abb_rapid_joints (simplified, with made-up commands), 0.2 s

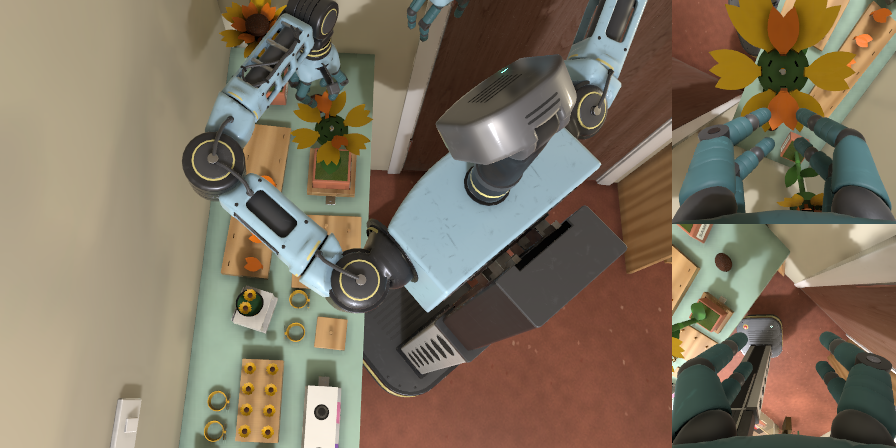R joints 127 64 -107 118 -69 97 -36, 397 -247 353, 1 0 -100, -1 -100 0, 74, tips 19 -45 131, 19 45 131, -19 45 131, -19 -45 131. L joints 102 19 -91 91 104 -95 -32, 438 21 299, -7 3 -100, 26 97 1, 24, tips 19 19 131, 19 -21 131, -19 -18 130, -19 19 131. Torso joints 758. Base. Camera -38 364 1284, 23 -19 -95, -63 -78 0
T_ROB_R: MoveAbsJ [126.7,64.0,-106.8,118.4,-69.1,96.7,-35.9], v10, fine, tool0;
T_ROB_R: g_MoveTo 74.3;
T_ROB_R: Set_thumb [18.6,-45.4,130.7];
T_ROB_R: Set_index [18.6,45.1,131.0];
T_ROB_R: Set_middle [-18.6,44.9,130.9];
T_ROB_R: Set_ring [-18.6,-45.1,130.7];
T_ROB_L: MoveAbsJ [101.6,18.9,-90.8,91.4,104.3,-95.3,-32.1], v10, fine, tool0;
T_ROB_L: g_MoveTo 24.2;
T_ROB_L: Set_thumb [18.6,19.3,130.7];
T_ROB_L: Set_index [18.6,-21.1,130.8];
T_ROB_L: Set_middle [-18.6,-18.2,130.2];
T_ROB_L: Set_ring [-18.6,19.2,130.6];
Set_torso [758.2];
Set_base [0.0,0.0,0.0];

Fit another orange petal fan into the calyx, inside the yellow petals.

T_ROB_R: MoveAbsJ [126.7,64.1,-106.8,118.4,-69.1,96.7,-35.9], v10, fine, tool0;
T_ROB_R: g_MoveTo 74.8;
T_ROB_R: Set_thumb [18.6,-46.2,130.6];
T_ROB_R: Set_index [18.6,46.0,131.0];
T_ROB_R: Set_middle [-18.6,45.8,130.9];
T_ROB_R: Set_ring [-18.6,-45.9,130.7];
T_ROB_L: MoveAbsJ [100.7,19.1,-91.2,92.1,103.6,-94.3,-31.7], v50, fine, tool0;
T_ROB_L: g_MoveTo 20.7;
T_ROB_L: Set_thumb [18.6,18.2,130.3];
T_ROB_L: Set_index [18.6,-19.0,130.1];
T_ROB_L: Set_middle [-18.6,-18.4,130.0];
T_ROB_L: Set_ring [-18.6,19.0,129.8];
Set_base [0.0,0.1,0.0];
